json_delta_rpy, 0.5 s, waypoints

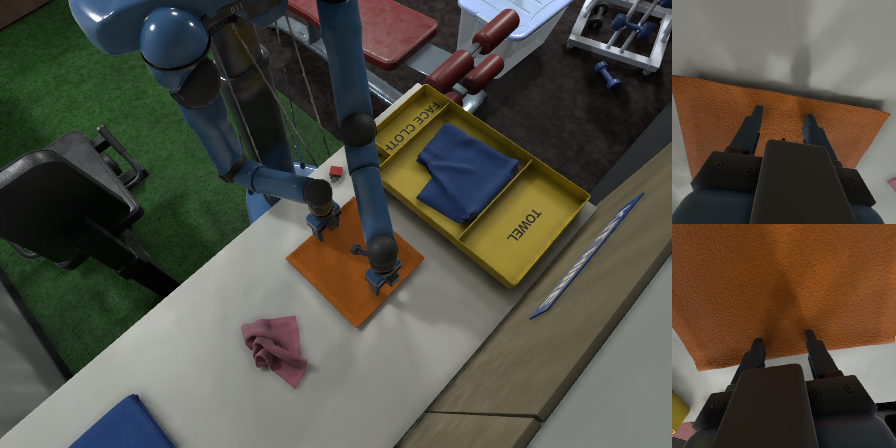R 371 -134 28, 6 1 -100, 0 -100 -1, 58. L 609 -136 28, 10 0 -99, -1 -100 0, 58. Base. Camera 783 -437 1206, -31 26 -91, 70 71 -4

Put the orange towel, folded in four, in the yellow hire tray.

{"right": {"position": {"x": -0.4, "y": 0.6, "z": -14.4}, "rotation": {"roll": -0.3, "pitch": 0.2, "yaw": 0.0}}, "left": {"position": {"x": 0.2, "y": 0.3, "z": -14.5}, "rotation": {"roll": 0.1, "pitch": 0.1, "yaw": 0.0}}}
